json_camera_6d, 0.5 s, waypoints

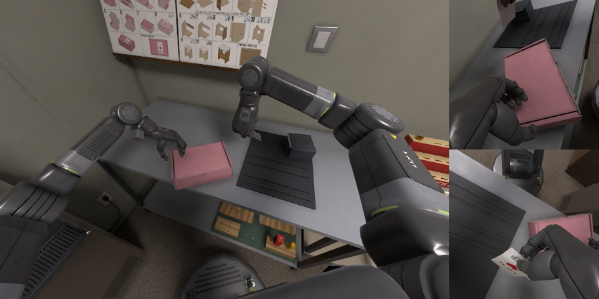R 105 -74 578, 29 15 95, -40 92 -2, 0, tips 15 43 124, 20 54 125, 4 53 125, -12 48 121, -27 68 109. L -207 24 611, 0 80 60, -88 28 -38, 45, tips 15 -17 124, 21 -77 125, 4 -77 125, -13 -78 121, -28 -80 109. Base. Head -12 44. Camera 1382, 1 -68 -73
{"right": {"position": [0.105, -0.074, 0.578], "rotation": [0.870, 0.373, -0.322, -0.400, 0.916, -0.021], "gripper": 0.000, "thumb": [0.015, 0.043, 0.124], "index": [0.020, 0.054, 0.125], "middle": [0.004, 0.053, 0.125], "ring": [-0.012, 0.048, 0.121], "little": [-0.027, 0.068, 0.109]}, "left": {"position": [-0.207, 0.024, 0.611], "rotation": [0.471, 0.532, -0.704, -0.882, 0.282, -0.377], "gripper": 0.045, "thumb": [0.015, -0.017, 0.124], "index": [0.021, -0.077, 0.125], "middle": [0.004, -0.077, 0.125], "ring": [-0.013, -0.078, 0.121], "little": [-0.028, -0.080, 0.109]}, "base": [0.000, 0.000, 0.000], "head": [-0.209, 0.777]}

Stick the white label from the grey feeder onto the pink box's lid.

{"right": {"position": [-0.016, -0.046, 0.561], "rotation": [0.996, -0.054, 0.075, 0.054, 0.999, 0.008], "gripper": 0.000, "thumb": [0.016, 0.058, 0.118], "index": [0.020, 0.044, 0.121], "middle": [0.005, 0.049, 0.123], "ring": [-0.012, 0.048, 0.121], "little": [-0.027, 0.069, 0.109]}, "left": {"position": [-0.207, 0.025, 0.611], "rotation": [0.471, 0.532, -0.704, -0.882, 0.281, -0.378], "gripper": 0.045, "thumb": [0.015, -0.016, 0.124], "index": [0.021, -0.077, 0.125], "middle": [0.004, -0.077, 0.125], "ring": [-0.013, -0.078, 0.121], "little": [-0.028, -0.080, 0.109]}, "base": [0.000, 0.000, 0.000], "head": [-0.208, 0.776]}
